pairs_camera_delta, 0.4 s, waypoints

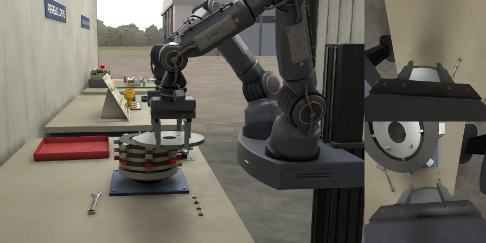R -47 25 1324, 2 99 11, 99 -3 10, 63. L -25 58 1123, -1 96 27, -99 2 -11, 62. Base. Camera 1289, 0 -98 -18

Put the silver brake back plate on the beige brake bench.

R: position x=+36 y=+15 z=-105 rotation rx=-2.7 ry=-0.1 rz=+0.2 grip=-1 | L: position x=+32 y=+14 z=-80 rotation rx=+1.8 ry=+0.0 rz=+0.0 grip=-1 | base forward=+1 left=+0 turn_left=+0.0
